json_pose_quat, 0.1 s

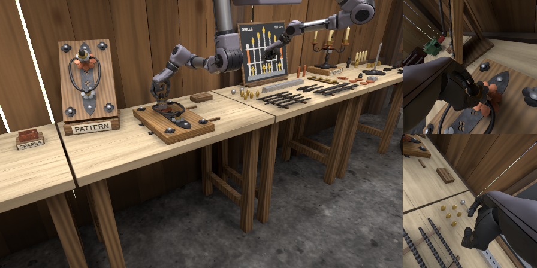R 230 -301 1033, 0 0 -100, 90 43 0, 14, tips 16 26 108, 23 66 110, 5 43 74, -11 40 66, -27 38 59. L 316 362 944, 0 1 -100, -30 -96 -1, 32, tips 15 -23 124, 23 -70 125, 5 -70 125, -11 -40 64, -27 -38 58. Base. Camera -871 847 1323, 77 -46 -43, -53 -85 -3
{"right": {"position": [0.230, -0.301, 1.033], "rotation": [0.000, 0.536, 0.844, 0.001], "gripper": 0.014, "thumb": [0.016, 0.026, 0.108], "index": [0.023, 0.066, 0.110], "middle": [0.005, 0.043, 0.074], "ring": [-0.011, 0.040, 0.066], "little": [-0.027, 0.038, 0.059]}, "left": {"position": [0.316, 0.362, 0.944], "rotation": [0.007, -0.989, 0.150, 0.002], "gripper": 0.032, "thumb": [0.015, -0.023, 0.124], "index": [0.023, -0.070, 0.125], "middle": [0.005, -0.070, 0.125], "ring": [-0.011, -0.040, 0.064], "little": [-0.027, -0.038, 0.058]}, "base": [0.000, 0.000, 0.000]}

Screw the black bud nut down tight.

{"right": {"position": [0.230, -0.300, 1.033], "rotation": [0.000, 0.536, 0.844, 0.002], "ring": [-0.012, 0.040, 0.066]}, "left": {"position": [0.318, 0.363, 0.945], "rotation": [0.015, -0.996, -0.090, 0.004], "gripper": 0.031, "index": [0.022, -0.070, 0.125], "ring": [-0.012, -0.040, 0.065], "little": [-0.027, -0.038, 0.059]}}
